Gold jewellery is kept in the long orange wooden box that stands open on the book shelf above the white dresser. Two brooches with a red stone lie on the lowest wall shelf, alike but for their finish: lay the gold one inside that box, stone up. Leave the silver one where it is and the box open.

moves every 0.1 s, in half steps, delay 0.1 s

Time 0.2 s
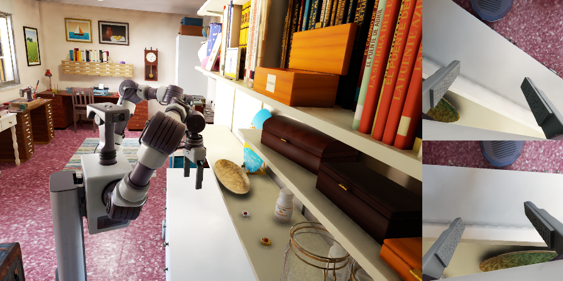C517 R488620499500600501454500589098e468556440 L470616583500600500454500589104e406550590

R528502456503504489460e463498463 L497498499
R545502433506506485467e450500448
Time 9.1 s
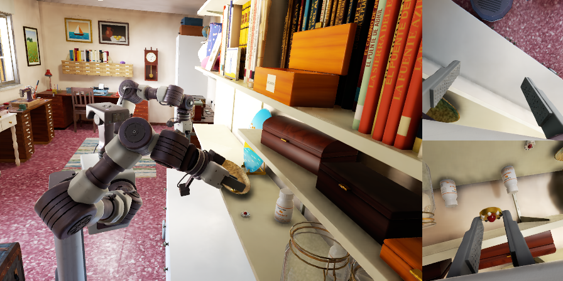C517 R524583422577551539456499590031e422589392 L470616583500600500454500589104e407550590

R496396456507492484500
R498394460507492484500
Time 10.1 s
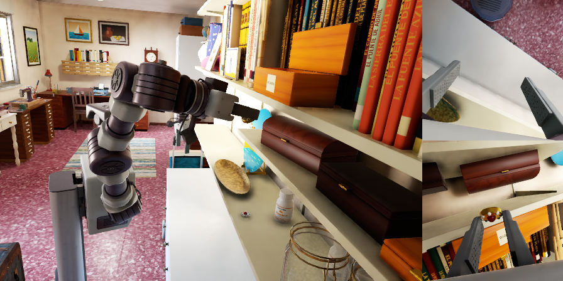C517 R524530404581523554444501583031e441562415 L470616583500600500454500589104e407550590

R498476492
R495490496
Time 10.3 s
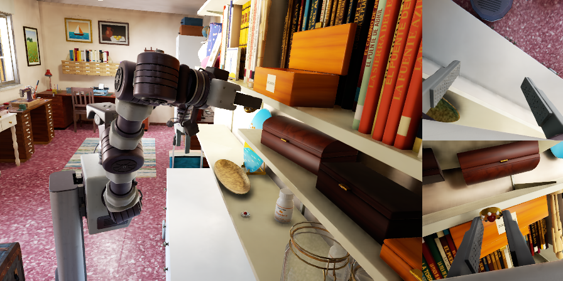C517 R524525403581520555444501583031e447562416 L470616583500600500454500589104e406550590

hold
hold
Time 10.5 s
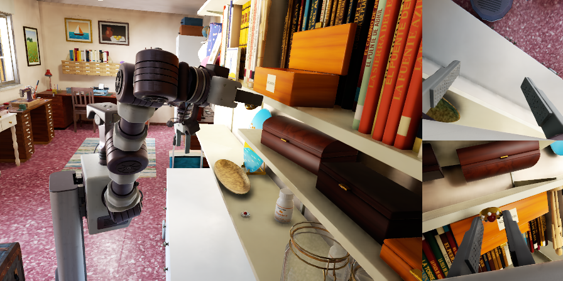C517 R524524402581519555443500582031e449562416 L470616583500600500454500589104e406550590

hold
hold
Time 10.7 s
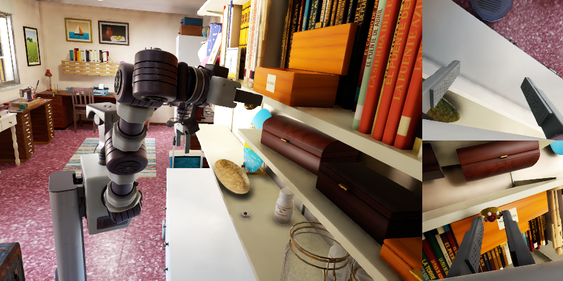C517 R524524402581519555444500583031e448562416 L470616583500600500454500589104e406550590

hold
R497500502
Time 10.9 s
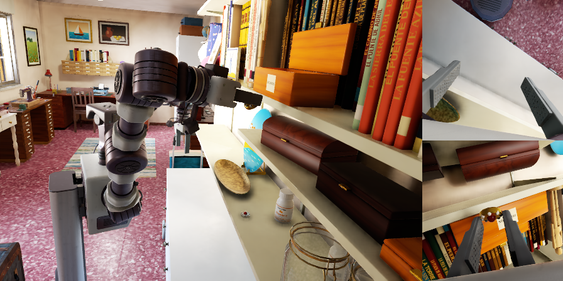C517 R524524402581519555444500583031e448562416 L470616583500600500454500589104e406550590

R497500502
hold
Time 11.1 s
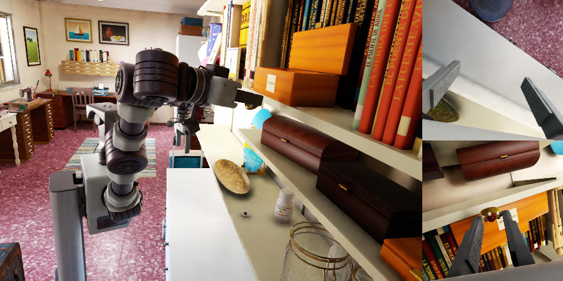C517 R524524402581519555444500583031e448562416 L470616583500600500454500589104e406550590

hold
hold
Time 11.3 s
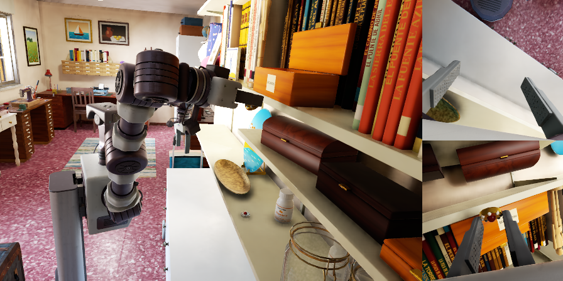C517 R524524402581519555444500583031e448562416 L470616583500600500454500589104e406550590

hold
R497496502 L497496502
R497484502e499486498 L496484500e503486496
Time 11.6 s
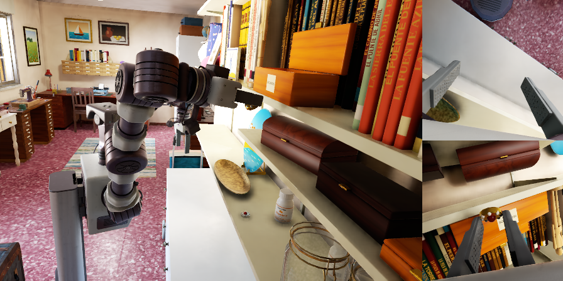C517 R524524402581519555444500583031e448562416 L470616583500600500454500589104e406550590

R494468501e496468497 L496468500e502468499
R494450501e503456501 L496452500e503456496
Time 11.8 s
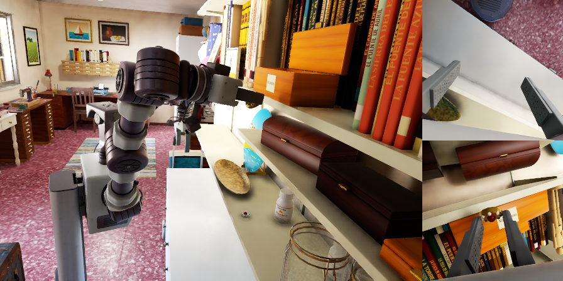C517 R525522403581519555444500583031e449561416 L470614583500600500454500589104e406549590

R494440501e519456505 L495444503e503452489
R495444503e518456504 L497446502e503452489
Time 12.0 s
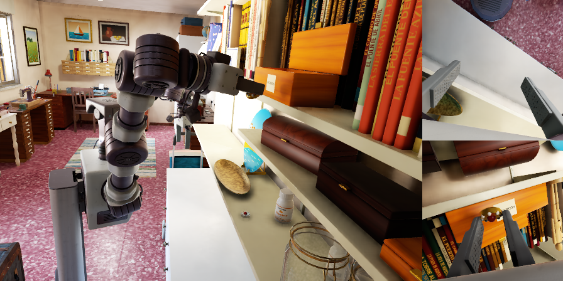C517 R524517402581519555444500583031e448556416 L470609583500600500454500589104e406544590

R496450500e507456501 L498452501e504454495
R497452502e504456500 L498454501e503456498
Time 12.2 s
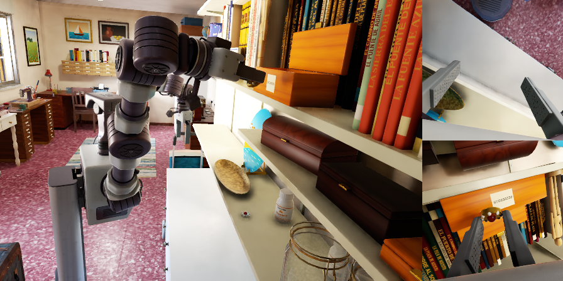C517 R524511403581519555444500583031e450552417 L470603583500600500454500589104e406539589

R496454500e503456501 L497454502e503456498
R494454501e500456500 L494454501e502456499
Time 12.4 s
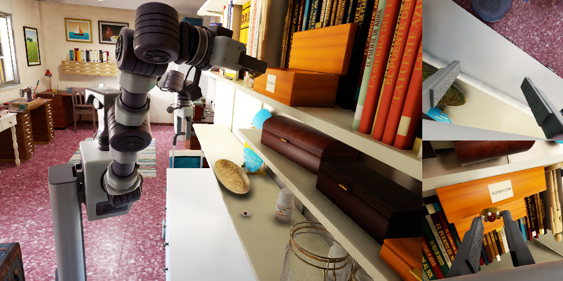C517 R524507403581519555444500583031e450547417 L470598583500600500454500589104e406535589

R494460501e486456496 L494462501e504458507
R495474503e481464495 L496476500e504470511
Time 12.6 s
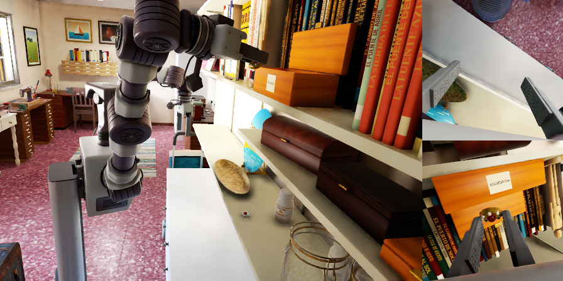C517 R524502402581519555444500583031e450543417 L470594583500600500454500589104e406530589

Re489484497 Le504488507
L497500502
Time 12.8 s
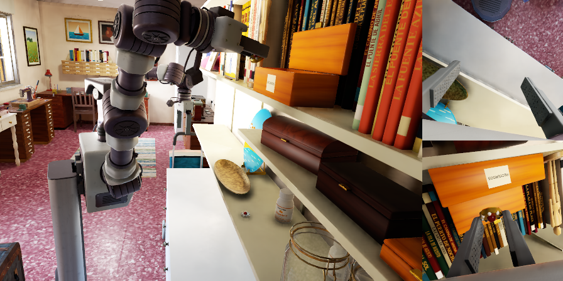C517 R524500402581519556443500582031e448538416 L470592583500600500454500589104e406526590

R497500502
hold
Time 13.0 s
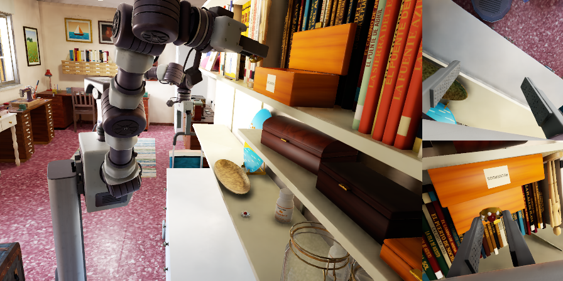C517 R524500403581519555444500583031e448538416 L470592583500600500454500589104e406526591

hold
R509498508499504503500
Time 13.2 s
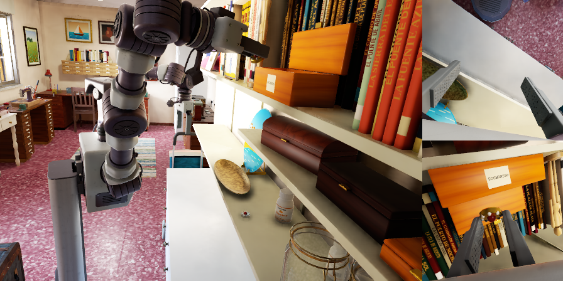C517 R525501402581519555444500583031e448538416 L470592583500600500454500589104e407526590

R526500518496506505500
R552502531493510508500
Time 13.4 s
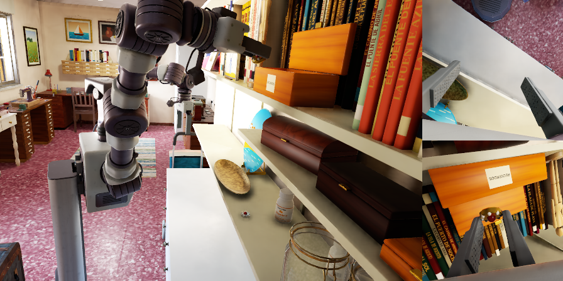C517 R526501403582520554445500583031e448538417 L470592582500600500454500589104e407526590

R571504536492512511500
R577506535492516514500e554496534
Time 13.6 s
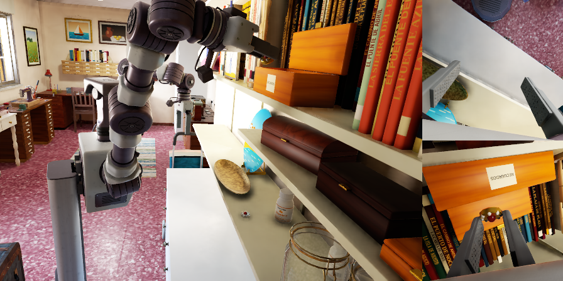C517 R532501406583524551448500585031e451537419 L470592582500600500454500589104e406526590

R572508530493516513500e547498531
R550506520494514510500e536500523
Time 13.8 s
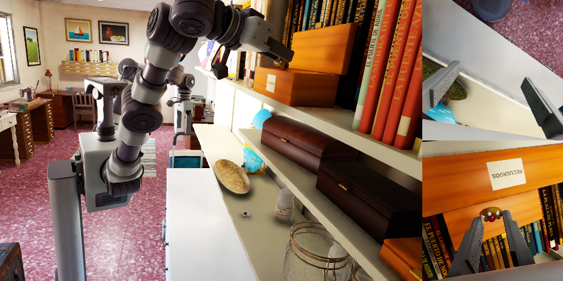C517 R541502410584531545453500588031e457536423 L470592583500600500454500589104e407526590

R528508509495510507500e525500516 L492496498
R515512506494510510500e517500513
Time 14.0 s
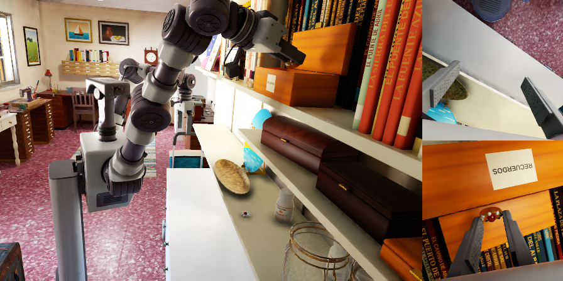C517 R547503412585535541457500590031e461536426 L471593583500600500454500589104e406526590

R512516505493510513500e521500516
R511520508493512516500e523500517
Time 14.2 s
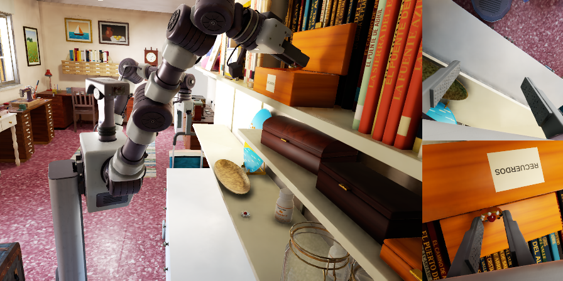C517 R549505412584539537460500592031e462536427 L470592582500600500454500589104e406526590

R515524510494512517500e523502517
R512530509493514520500e521502516
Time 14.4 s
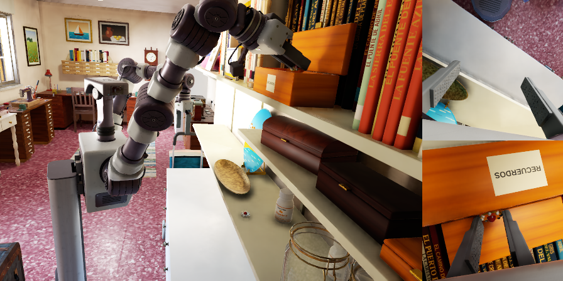C517 R550507412584544532464500593031e464536429 L470592582500600500454500589104e406526590

R509530504492516523500e521504513
R503530501494516522500e521506509
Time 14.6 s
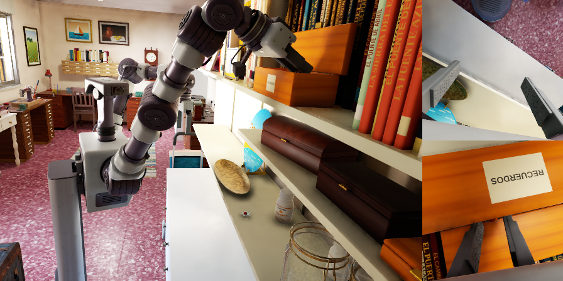C517 R552510413581551527469500595031e466536430 L470592583500600500454500589104e406526590

R497528499495516519500e520508507
R496526500495514516500e520508507
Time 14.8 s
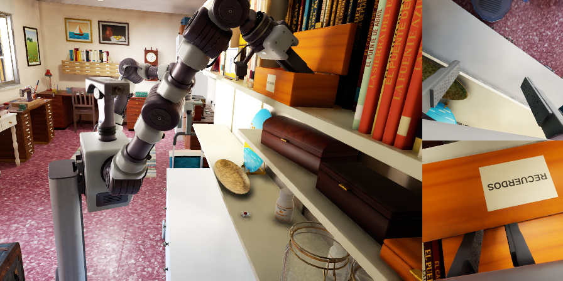C517 R553514413579558521474500597031e468536431 L470592583500600500454500589104e406526590

R496522500497514515500e521508509
R497522502498512513500e524508505
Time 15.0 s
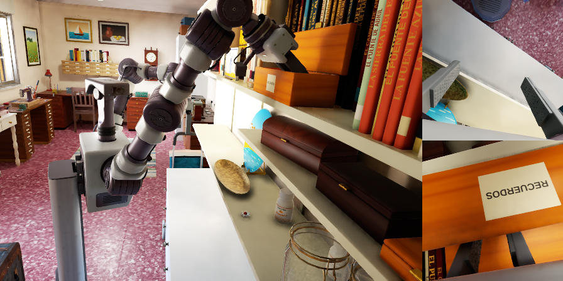C517 R553516412576563516479500598031e470537432 L470592582500600500454500589104e406526590

R497522504498510513500e520508507
R499518503497508511500e515506510
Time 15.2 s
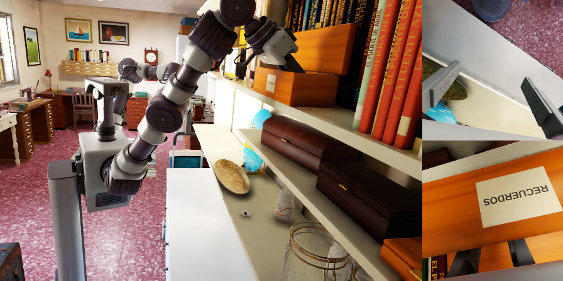C517 R553518412574567512484500599031e472537433 L470592583500600500454500589104e406526590

R497514502498506508500e513504507
R494510501498504505500
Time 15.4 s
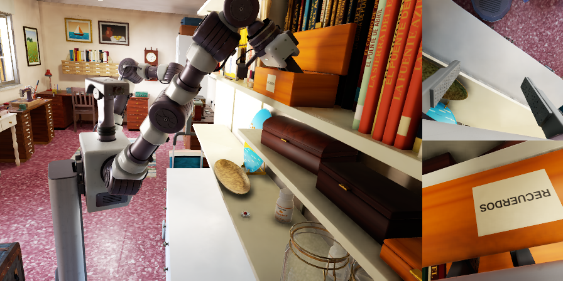C517 R554520412571570510486500599031e473538433 L470592583500600500454500589104e406526590

R493508499500502504500
hold
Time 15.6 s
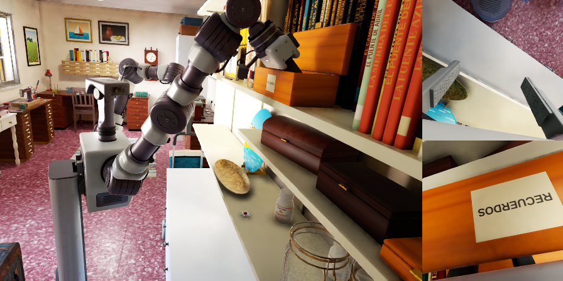C517 R554522412570571509488500599031e474538434 L470592583500600500454500589104e406526590

hold
R495500503
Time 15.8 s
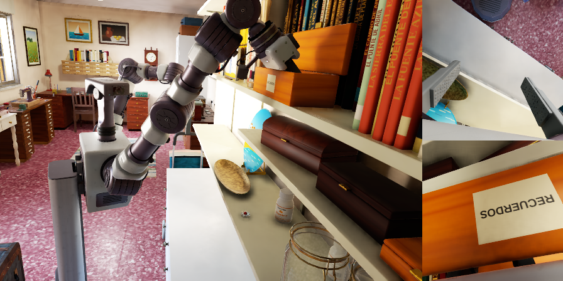C517 R554522412570571509488500599031e474538434 L470592583500600500454500589104e406526590

hold
hold
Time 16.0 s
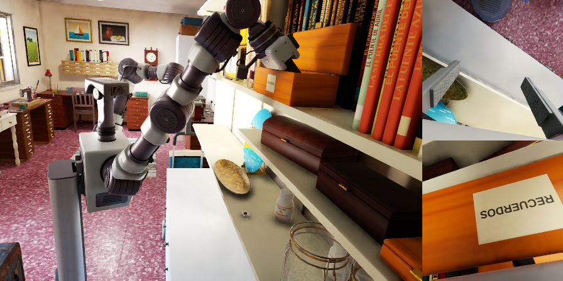C517 R554522412569571509488500599031e474538434 L470592583500600500454500589104e406526590

hold
R494498501500500500512
hold
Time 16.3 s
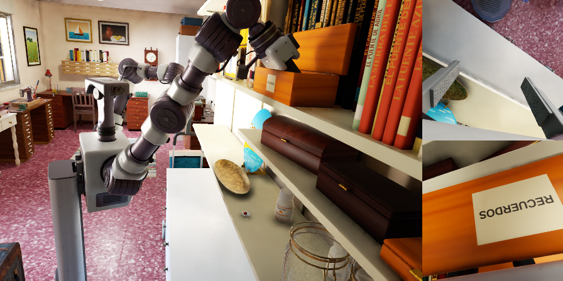C517 R554522412569571509488500599031e474538434 L470592583500600500454500589104e406526590

hold
hold
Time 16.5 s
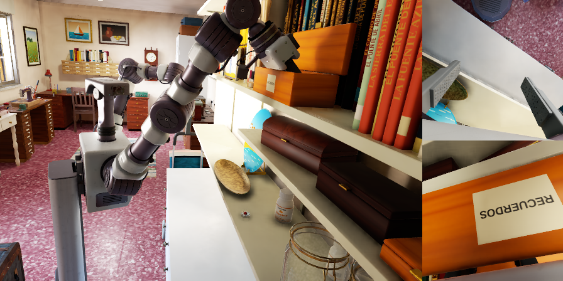C517 R554522412569571509488500599038e474538434 L470592583500600500454500589104e406526590

R495498503
R495490503500498496500
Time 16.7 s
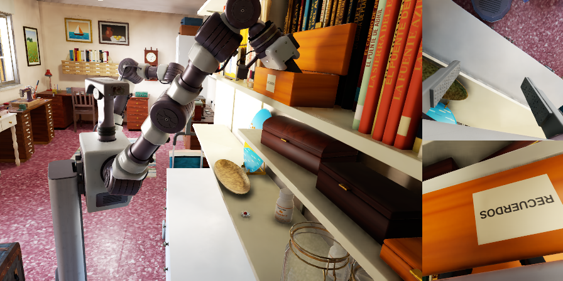C517 R554522412569571509488500599044e474538434 L470592583500600500454500589104e406526590

R493480504501494490500
R490470503502488483500
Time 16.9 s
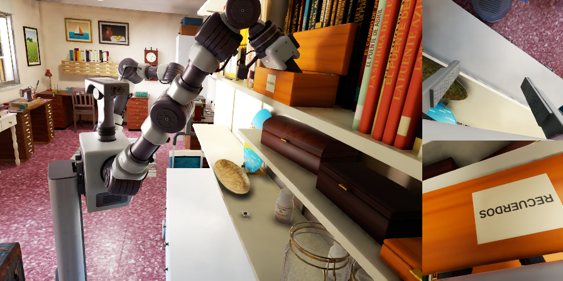C517 R554521412570571509487500599044e474538434 L470592583500600500454500589104e406526590

R489464501504484479500e481496483
R487460501505480476500e473494481
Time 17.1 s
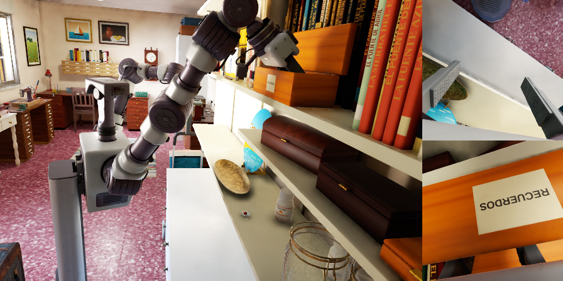C517 R554519413573567512484500599044e473538433 L470592583500600500454500589104e406526590

R486460503506478474500e476496477
R485460502508480473500e474500474
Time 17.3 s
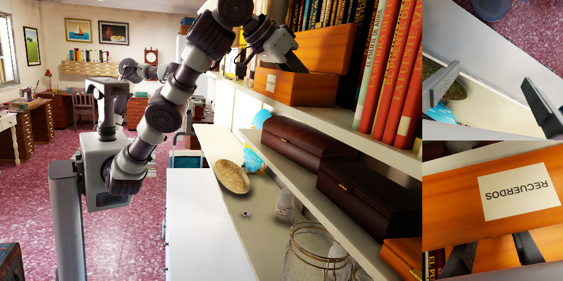C517 R553515412577561518477500597044e470537431 L470592583500600500454500589104e406526590

R485462502509482474500e466498473
R482464501508484477500e464498472
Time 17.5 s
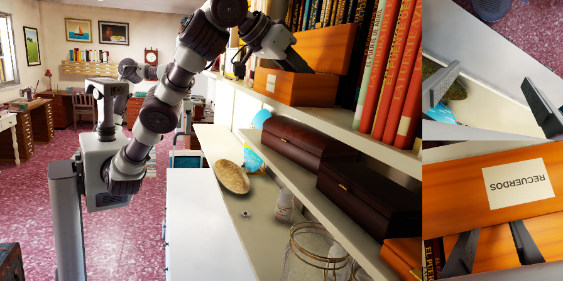C517 R552511412581553526470500595044e467537429 L470592583500600500454500589104e406526590

R479466500509486479500e469502474
R477470497508488482500
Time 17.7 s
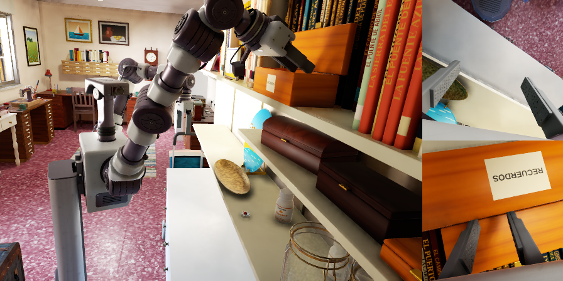C517 R551507412583545532464500593044e463537426 L470592583500600500454500589104e406526590

R475474496507490484500
R471480493507492487500
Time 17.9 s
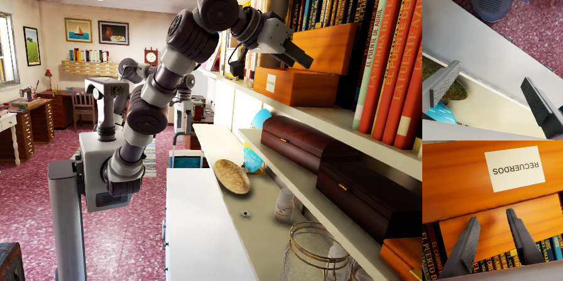C517 R549504412584539537460500592044e460537423 L470592583500600500454500589104e406526590

R466486492505490488500
R450488485505488488500
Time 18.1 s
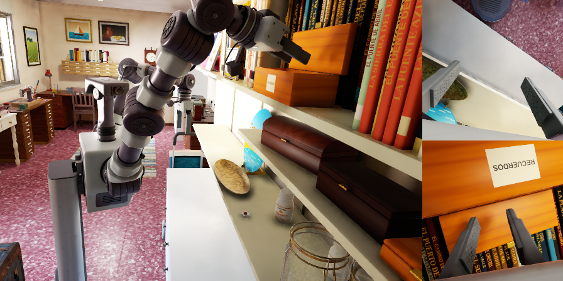C517 R547502411585534540457500590044e457538421 L470592583500600500454500589104e406526590

R433490478505486488500
R415492472506486490500
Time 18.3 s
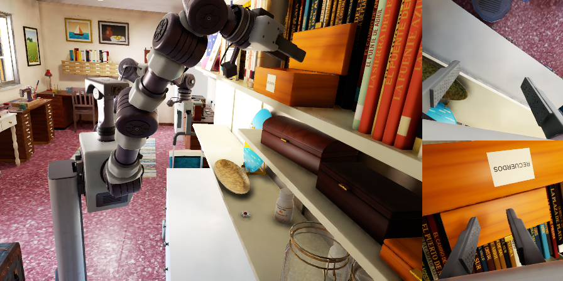C517 R543501410585529544453500589044e454539418 L470592583500600500454500589104e406526590

R403494467507488492500
R405496466507490492500
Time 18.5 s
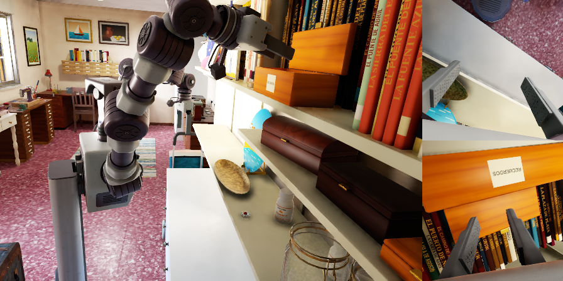C517 R535501407583525549449500586044e448540414 L470592583500600500454500589104e406526590

R416498469505494493500
R437498478503496494500
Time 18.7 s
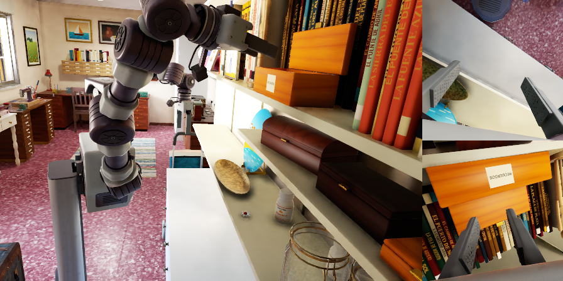C517 R525500403582521553446500584044e441542410 L470592582500600500454500589104e406526590

R458498487
R479500496
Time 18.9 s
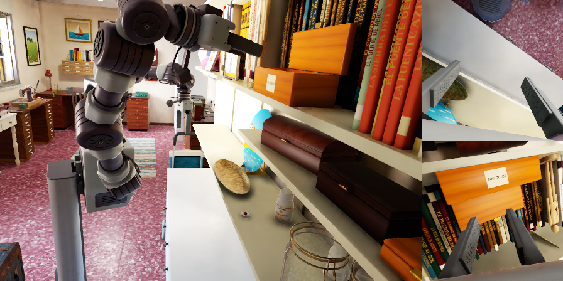C517 R518500400582518554445500583044e436544407 L470592582500600500454500589104e406526590

hold
hold
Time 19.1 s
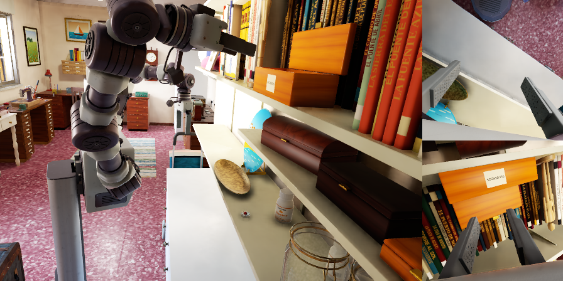C517 R516500399582518554445500583044e435544407 L470592583500600500454500589104e407526590

R495498503
hold
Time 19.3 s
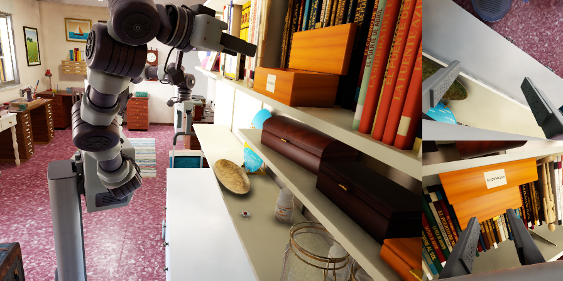C517 R516500399582518554445500583044e435544407 L470592583500600500454500589104e407526590

hold
hold
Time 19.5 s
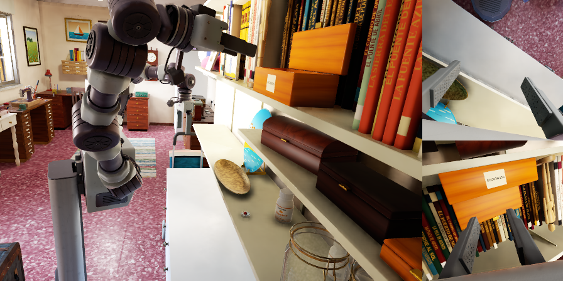C517 R516500399582518554445500583044e435544407 L470592583500600500454500589104e406526590

hold
R495498503
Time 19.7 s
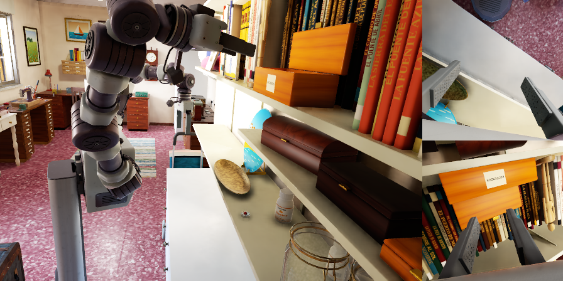C517 R516500399582518554445500583044e434544407 L470592583500600500454500589104e406526590

R494496501
hold
